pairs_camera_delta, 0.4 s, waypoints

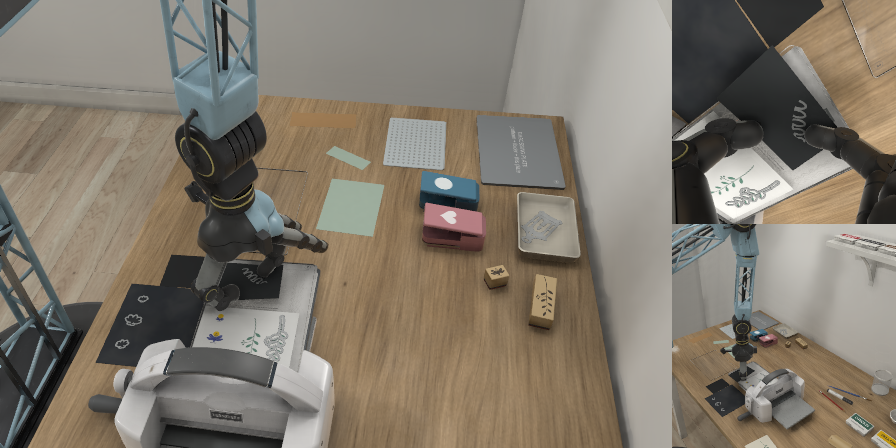R -132 92 962, 2 70 71, 70 -52 49, 39, tips 0 -32 158, 30 123 158, 0 30 160, -30 124 158. Camera 1557, -1 -71 -70

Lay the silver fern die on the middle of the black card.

position x=-3 y=+3 z=-2 grip=-10 thumb thumb_x=+0 thumb_y=+3 thumb_z=-1 index index_x=+0 index_y=-13 index_z=+10 middle middle_x=+0 middle_y=-6 middle_z=-1 ring ring_x=+0 ring_y=-13 ring_z=+10
